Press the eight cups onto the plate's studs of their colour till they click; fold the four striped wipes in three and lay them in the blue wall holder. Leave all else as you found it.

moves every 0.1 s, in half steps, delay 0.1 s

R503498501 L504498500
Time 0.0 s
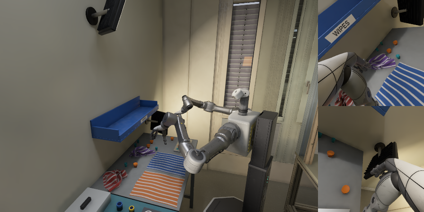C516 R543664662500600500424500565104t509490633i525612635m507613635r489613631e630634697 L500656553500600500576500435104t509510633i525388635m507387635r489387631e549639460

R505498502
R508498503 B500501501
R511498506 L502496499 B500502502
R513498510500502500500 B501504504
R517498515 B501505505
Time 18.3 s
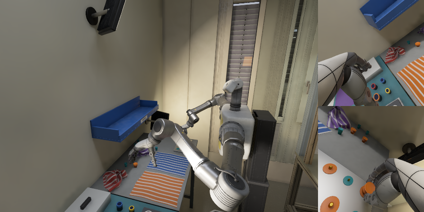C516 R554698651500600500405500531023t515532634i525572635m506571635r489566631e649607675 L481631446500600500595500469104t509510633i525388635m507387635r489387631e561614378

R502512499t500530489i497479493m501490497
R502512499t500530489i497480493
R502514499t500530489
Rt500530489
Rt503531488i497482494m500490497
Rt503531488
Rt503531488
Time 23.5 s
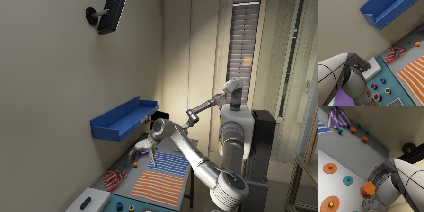C516 R554698651500600500405500531049t513518634i525583635m506583635r489584632e649607675 L481631446500600500595500469104t509510633i525388635m507387635r489387631e562614378

hold
R502484499
R502470499
R499456498
R493452498
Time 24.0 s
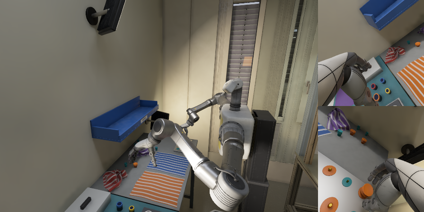C516 R554694651500600500405500531049t513518634i525583635m506583635r489584632e650605675 L481631446500600500595500469104t509510633i525388635m507387635r489387631e562614378

R468458494501500502500
R444472489
R424490488501500504500
R416500488501500504500
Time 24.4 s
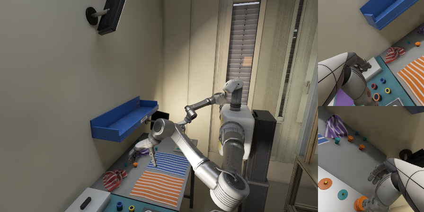C516 R546687649499600500405499531049t513518634i525583635m506583635r489584631e646605676 L481631446500600500595500469104t509510633i525388635m507387635r489387631e562614378

R411502488501500504500
R411500486502498506500
R413502485
R413502485502500506500
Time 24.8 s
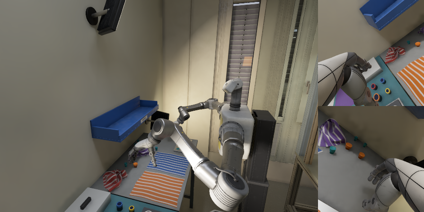C516 R527687647497600501405497530049t513518634i525583635m506583635r489584632e632619676 L481631446500600500595500469104t509510633i525388635m507387635r489387631e561614378

R413502485502500506500
R411502488502500506500
R411502488502500506500
R413502487502500506500
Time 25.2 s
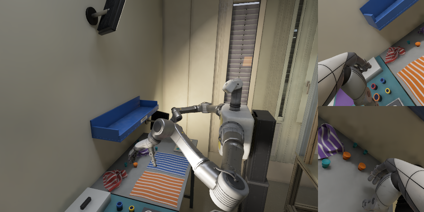C516 R508688644494600501405494530049t513518634i525583635m506583635r489584631e616628673 L481631446500600500595500469104t509510633i525388635m507387635r489387631e562614378

R413502487502500506500
R414504489502500506500
R421508491504500505500
R432512493504502505500
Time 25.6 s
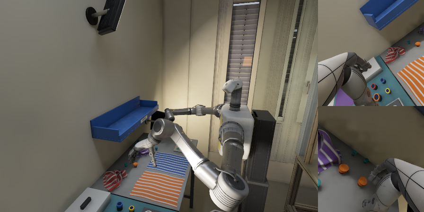C516 R490689641492600502405492530049t513518634i525583635m506583635r489584631e601634668 L481631446500600500595500469104t509510633i525388635m507387635r489387631e562614378

R453520499
R472528503501500504500
R487534506
R496532506
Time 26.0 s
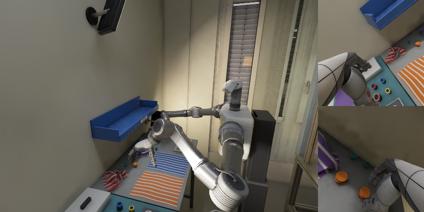C516 R480694641491600503405490530049t513518634i525583635m506583635r489584631e591637663 L481631446500600500595500469104t509510633i525388635m507387635r489387631e562614378

R499528504
R501524502
R503518501
R503512501
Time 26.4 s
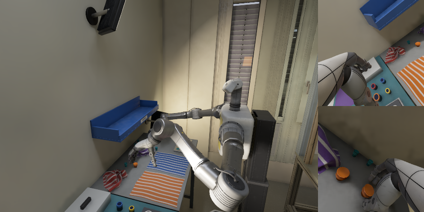C516 R479700641490599503405489530049t513518634i525583635m506583635r489584631e591640661 L481631446500600500595500469104t509510633i525388635m507387635r489387631e562614378

hold
hold
hold
R503502501t501504500i500497500m500496500r500496500
R503506501498502501500t501508500i500493500m500493500r500493500
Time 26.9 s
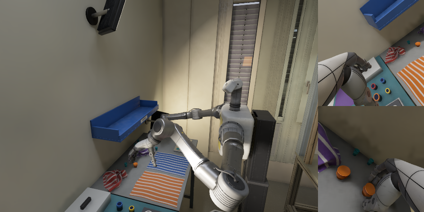C516 R479701641490599504405489530049t513518634i525583635m506583635r489584632e591641661 L481631446500600500595500469104t509510633i525388635m507387635r489387631e562614378

R503506501t502510500i500491500m500490500r500490500
Rt502511500i500490500m500490500r500489500
Rt501509500i500490500m500495500r500494500
Rt500499500i500495500r500495500
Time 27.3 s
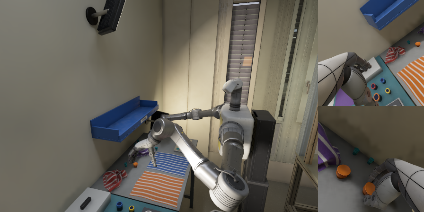C516 R479702641490599503406489531027t515529634i525573635m506572636r489571632e591642661 L481631446500600500595500469104t509510633i525388635m507387635r489387631e562614378

Rt500507498i499496499m500497499r500497500
Rt502524492i498489496m500492497
Rt503528490i498487495m500492497
Rt503527490i498485495m500491497
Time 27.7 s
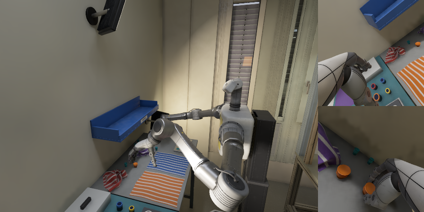C516 R479702641490599503406489531023t516532633i525571635m506571635r489568632e591642661 L481631446500600500595500469104t509510633i525388635m507387635r489387631e562614378

Rt502527490i498483494m500490496
Rt502527490i498481494m500488496r500499500
Rt502526490r500497500
Rt502526490
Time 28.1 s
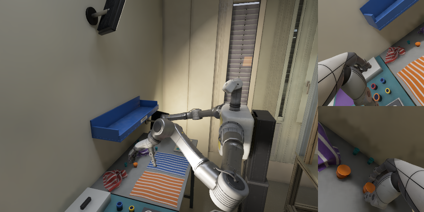C516 R480702641490599503406489531018t516535633i524570635m507569635r489567632e591642661 L481631446500600500595500469104t509510633i525388635m507387635r489387631e562614378

Rt502526490
Rt501525490
R504496501t501523491i499485495m499492497
R504488501t500522492i499486495e499502498
R506476500t500520493e501498502
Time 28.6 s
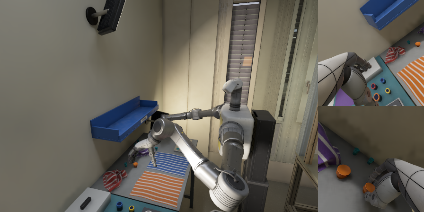C516 R480702641490599503406489531017t516536633i524569635m506568635r489565632e591641661 L481631446500600500595500469104t509510633i525388635m507387635r489387631e562614378

R518460496t500519493i499487496m500493497
R534448495t500519493
R558452491t500520493
R579466490t500522492i498485495m500492497
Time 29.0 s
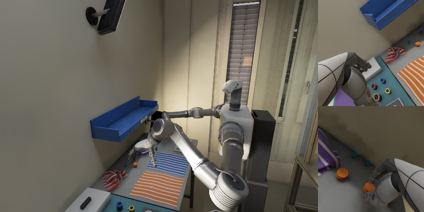C516 R484694640489599503406489531017t516535633i525569635m506568635r489565632e594639663 L481631446500600500595500469104t509510633i525388635m507387635r489387631e562614378

R592474490t500525490i498484494m500491496
R594476491t500526489i498483494
R594482492t501527489i498482494m500489496r500499500
R595488489t500527489e570480521
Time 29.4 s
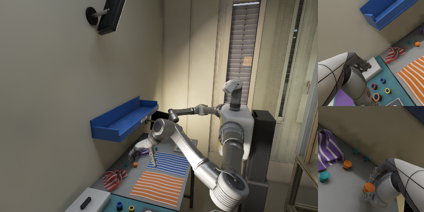C516 R502688638489599503406488531016t516536633i525568635m507568635r489565632e607633670 L481631446500600500595500469104t509510633i525388635m507387635r489387631e562614378

R597494488t500527490r500499500
R598498490t500526490i497484494
R596498491t500524491m499490496
R595500489t499521493i498486496m499491497
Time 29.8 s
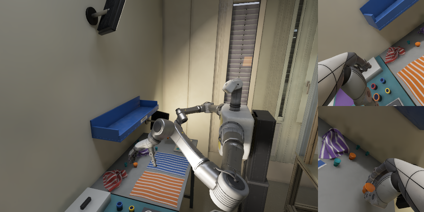C516 R522687636489599503406488531016t516536633i525568635m507568635r489563632e623628674 L481631446500600500595500469104t509510633i525388635m507387635r489387631e562614378

R595500489t499519494i499487496m499492497
R595500489t499518494i499488496
R598500490501498497500t498516495i498490497m500494498
R598500490t498514495i498491497
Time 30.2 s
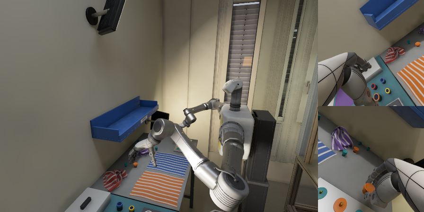C516 R541687634489599503406489531017t516535634i526568635m506567635r489563632e637620676 L481631446500600500595500469104t509510633i525388635m507387635r489387631e562614378

R595498489t498514496i499492497m500495498
R591500488t498514496
R575508492t498516495i499490497m500494498
R555518494t499519494
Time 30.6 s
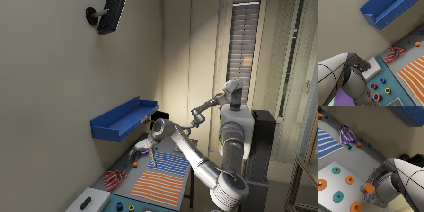C516 R560687632489599504405489530018t516533634i526568635m507568635r489563632e650606675 L481631446500600500595500469104t509510633i525388635m507387635r489387631e561614378

R530524496t499520493i498489496m500493497
R513524500t499520493i498488496m499492497r500499500
R504520501499500498500t499519494
R502514499t499520493
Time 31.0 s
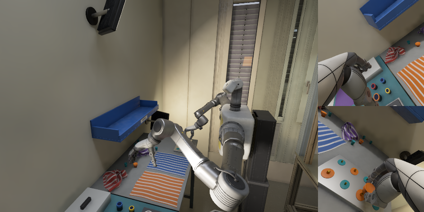C516 R565692632490599503405489530018t516534634i526568635m506568635r489563632e653605674 L481631446500600500595500469104t509510633i525388635m507387635r489387631e561614378

R502506499t499521493m500492497
Rt499521493
Rt499521494
Rt499521494
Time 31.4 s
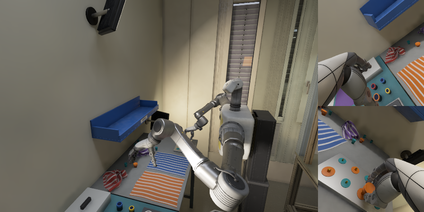C516 R565694632491599503405490530020t516532634i526569635m506569636r489563631e653606675 L481631446500600500595500469104t509510633i525388635m507387635r489387631e561614378

Rt499522493i498488497
Rt499522493i498489497m500492497
Rt499521493
Rt499519494m500492497
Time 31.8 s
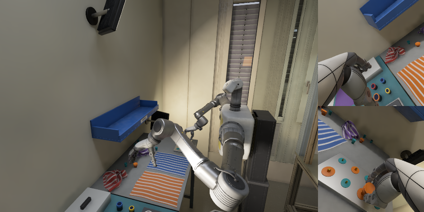C516 R565694632491600503405490530023t515531635i526570636m506569636r489563631e653606675 L481631446500600500595500469104t509510633i525388635m507387635r489387631e561614378

Rt499518495i497489497
R500500500497500497500t499519494
R498502501494500494500t499521494i498488496
R496502501490500491500t499522493
R496502501490500491500t500523493i498487496
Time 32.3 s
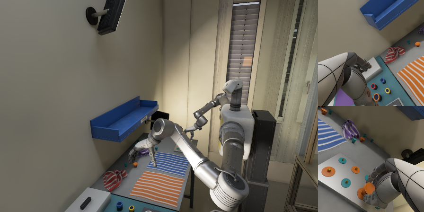C516 R565694632493600501405493531023t515530635i526570636m506569636r489562631e653606675 L481631446500600500595500469104t509510633i525388635m507387635r489387631e561614378

Rt500524493
Rt500524493i497487496m501491497
Rt500524493
Rt500523493
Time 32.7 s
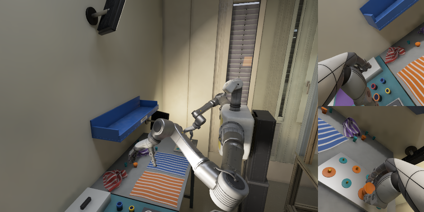C516 R565695632497600497405498531023t515530635i526570636m506569636r489562631e652606675 L481631446500600500595500469104t509510633i525388635m507387635r489387631e561614378

R502500499t500522493
R502504499t500522493
R502508499t500521494m500492497
R502510499t500521494
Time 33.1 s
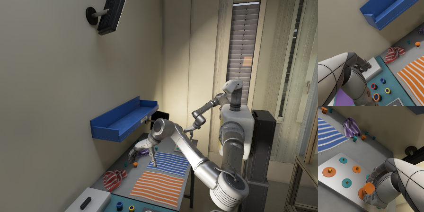C516 R565695632497600497405498531023t515530635i526570636m507569636r489562631e652606675 L481631446500600500595500469104t509510633i525388635m507387635r489387631e561614378

R502508499t500521494
R502506499t500521494
R502506499t500521494
R502510499t500521494
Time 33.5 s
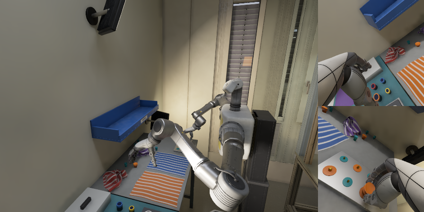C516 R565697632497600497405498531023t515530635i526570636m506570636r489562631e652608675 L481631446500600500595500469104t509510633i525388635m507387635r489387631e561614378

R502512499t500521494
R502514499t500521494i497488496
R503514501t500522493i497487496
Rt500523493m500491497
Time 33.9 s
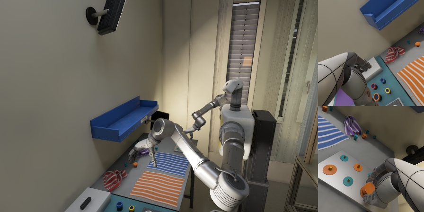C516 R564698632497600498405498531023t515530635i526570636m506569636r489562631e652610675 L481631446500600500595500469104t509510633i525388635m507387635r489387631e561614378

R504512501t501527491i498485495
Rt501530490i498484495m500490497
Rt502530489i497483494m500490496
Rt502530489m500489496
R504514499t501529490i497483495
Rt502531489i497482494
Rt504532488
Rt504532488
Rt503531489
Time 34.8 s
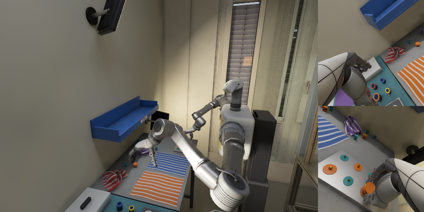C516 R564698632497600498405497530023t515531634i525570635m506569635r489562631e652610675 L481631446500600500595500469104t509510633i525388635m507387635r489387631e561614378

R503512501t503531489
R503506501t503530489
R504502501t503530489i497483494
R503496501t503529490i498483495
R502492499t503529490
R502488499t503529490m500489496
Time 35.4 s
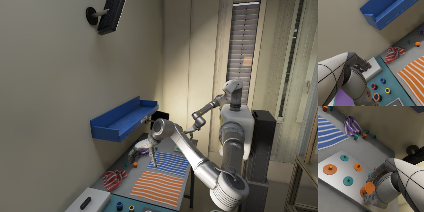C516 R564698632497600497405498530023t515530634i526570636m506569636r489562631e652609675 L481631446500600500595500469104t509510633i525388635m507387635r489387631e561614378

R502486499t503527491i497485495m500490496
R504490499t503524492i497486495
R504496499t502521494i497487496m500490497
Rt502519494i497487496
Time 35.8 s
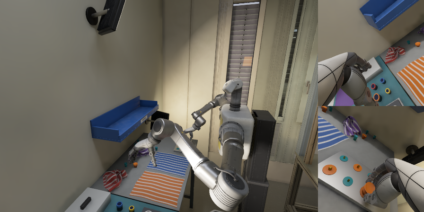C516 R564697632497600497405498531023t515531634i527571636m506570636r489562631e652608675 L481631446500600500595500469104t509510633i525388635m507387635r489387631e561614378

Rt502519495m500491497
Rt502518495i497488497
Rt502518495
Rt502513497i498492498m500494498
R502496499t501505499i500497499m500498499
R502498499t500500499i501500500m500501500
Rt500500499i500501500r500501500
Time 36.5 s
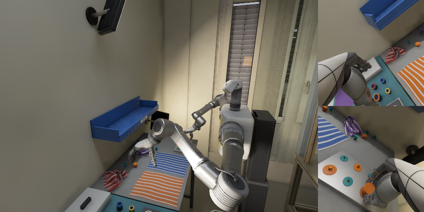C516 R564698632497600497405498531025t515529635i526571636m506570637r489562631e652609675 L481631446500600500595500469104t509510633i525388635m507387635r489387631e562614378

Rt500499500m500501500r500502500
Ri500501499r500502500
Rt500498500i500503499m500503499r500504500
Rt499496500i500506499m500507499r500508500
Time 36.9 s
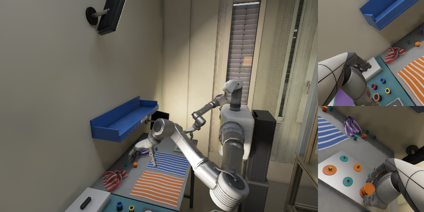C516 R564698632497600497405498531029t515527635i526573636m506572637r489564631e652609675 L481631446500600500595500469104t509510633i525388635m507387635r489387631e561614378

Rt499494500i499508500m500508499r500511500
Ri499504500m501505499r500512500
Rt500498499
R502498499t500503500i499497500m500497500r500501500
